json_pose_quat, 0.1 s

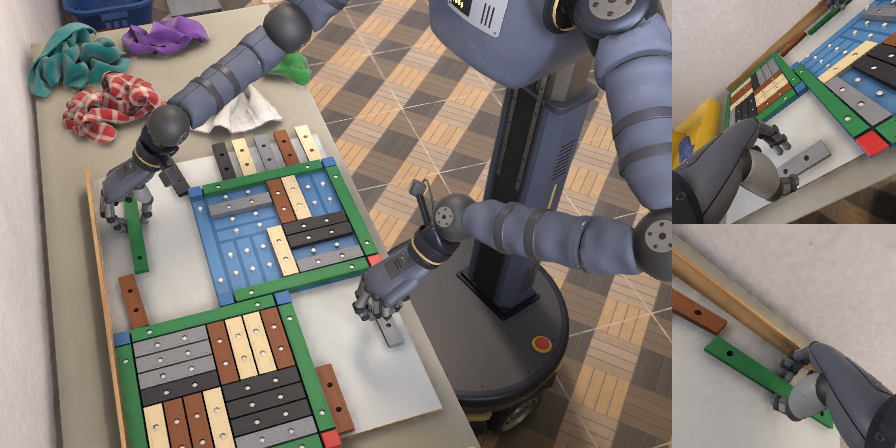R 681 -259 765, -1 0 -100, 95 -30 -1, 25, tips 15 28 124, 24 69 126, 6 67 125, -10 40 66, -21 39 59. L 419 182 789, -2 0 -100, -97 26 2, 36, tips 15 -21 124, 24 -72 126, 6 -73 126, -10 -41 66, -22 -39 60. Base. Camera 909 758 1810, -38 -56 -74, -83 56 0
{"right": {"position": [0.681, -0.259, 0.765], "rotation": [0.004, -0.805, -0.593, 0.005], "gripper": 0.025, "thumb": [0.015, 0.028, 0.124], "index": [0.024, 0.069, 0.126], "middle": [0.006, 0.067, 0.125], "ring": [-0.010, 0.040, 0.066], "little": [-0.021, 0.039, 0.059]}, "left": {"position": [0.419, 0.182, 0.789], "rotation": [0.008, 0.609, -0.793, -0.006], "gripper": 0.036, "thumb": [0.015, -0.021, 0.124], "index": [0.024, -0.072, 0.126], "middle": [0.006, -0.073, 0.126], "ring": [-0.010, -0.041, 0.066], "little": [-0.022, -0.039, 0.060]}, "base": [0.000, 0.000, 0.000]}

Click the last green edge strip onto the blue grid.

{"right": {"position": [0.680, -0.259, 0.761], "rotation": [0.006, -0.805, -0.593, 0.008], "gripper": 0.020, "thumb": [0.015, 0.031, 0.123], "index": [0.023, 0.062, 0.125], "middle": [0.006, 0.063, 0.124], "ring": [-0.010, 0.040, 0.065], "little": [-0.022, 0.039, 0.059]}, "left": {"middle": [0.006, -0.073, 0.125], "ring": [-0.010, -0.041, 0.067], "little": [-0.021, -0.039, 0.059]}}
